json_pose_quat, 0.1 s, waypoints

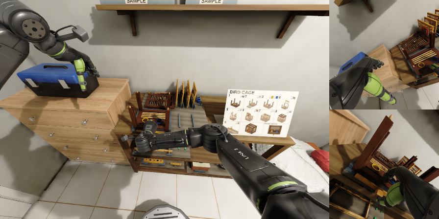R 552 59 853, 40 -6 -91, 90 -13 40, 50, tips 15 14 125, 23 79 125, 7 79 126, -10 40 66, -21 39 60. L 541 268 1214, 0 0 -100, -100 0 0, 96, tips 15 12 123, 21 -106 124, 4 -106 125, -13 -107 122, -28 -104 102. Base. Camera 108 -4 1426, 74 -6 -67, -7 -100 0
{"right": {"position": [0.552, 0.059, 0.853], "rotation": [0.156, 0.741, 0.639, 0.135], "gripper": 0.050, "thumb": [0.015, 0.014, 0.125], "index": [0.023, 0.079, 0.125], "middle": [0.007, 0.079, 0.126], "ring": [-0.010, 0.040, 0.066], "little": [-0.021, 0.039, 0.060]}, "left": {"position": [0.541, 0.268, 1.214], "rotation": [0.002, 0.708, -0.707, 0.000], "gripper": 0.096, "thumb": [0.015, 0.012, 0.123], "index": [0.021, -0.106, 0.124], "middle": [0.004, -0.106, 0.125], "ring": [-0.013, -0.107, 0.122], "little": [-0.028, -0.104, 0.102]}, "base": [0.000, 0.000, 0.000]}

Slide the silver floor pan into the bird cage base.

{"right": {"position": [0.572, 0.055, 0.851], "thumb": [0.014, 0.014, 0.125], "index": [0.023, 0.079, 0.126], "middle": [0.007, 0.080, 0.125]}, "left": {"position": [0.542, 0.268, 1.214], "rotation": [0.001, 0.707, -0.707, 0.000]}}
